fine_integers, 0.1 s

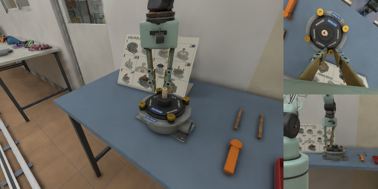R 699 -228 123, 0 0 -100, -39 92 0, 35. Base. Camera 276 -490 406, 64 55 -54, 62 -78 -6
69853,-22765,12301,-6239,30748,-8,3520,0,0,0

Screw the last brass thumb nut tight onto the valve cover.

69866,-22768,12307,-11484,29198,3,3524,2,11,-2
